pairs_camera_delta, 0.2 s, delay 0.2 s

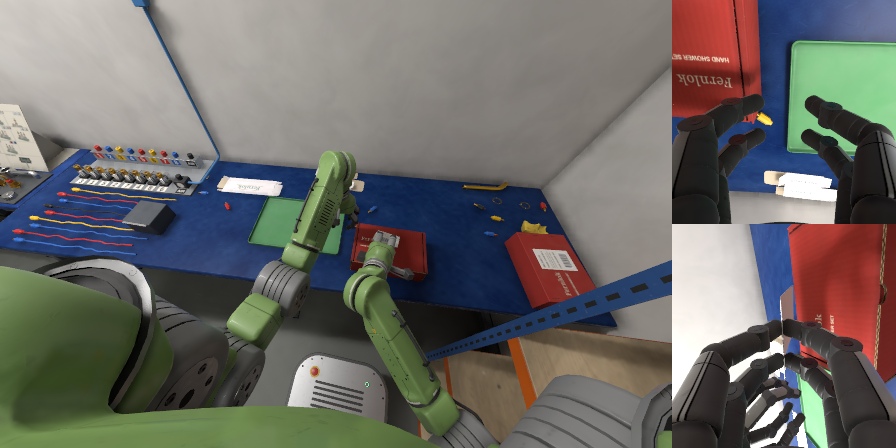R 145 55 673, 33 -35 88, -19 88 42, 0, tips 18 -7 145, 18 5 146, -18 6 146, -18 -6 146. L 19 -9 766, 7 51 86, -99 -10 13, 36, tips 18 26 146, 18 -26 147, -18 -26 147, -18 26 147. Base. Head 11 54. Camera 764, 0 -59 -81

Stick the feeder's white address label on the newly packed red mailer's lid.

R: position x=-1 y=+0 z=+0 rotation rx=+0.0 ry=+0.1 rz=+0.0 thumb thumb_x=+0 thumb_y=+7 thumb_z=-3 index index_x=+0 index_y=-10 index_z=-4 middle middle_x=+0 middle_y=-11 middle_z=-5 ring ring_x=+0 ring_y=+14 ring_z=-7 | L: position x=-1 y=+0 z=+0 rotation rx=+0.0 ry=+0.1 rz=-0.1 thumb thumb_x=+0 thumb_y=+1 thumb_z=+0 index index_x=+0 index_y=+0 index_z=+0 middle middle_x=+0 middle_y=-1 middle_z=+0 ring ring_x=+0 ring_y=+0 ring_z=+0 | base forward=+0 left=-34 turn_left=-0.5
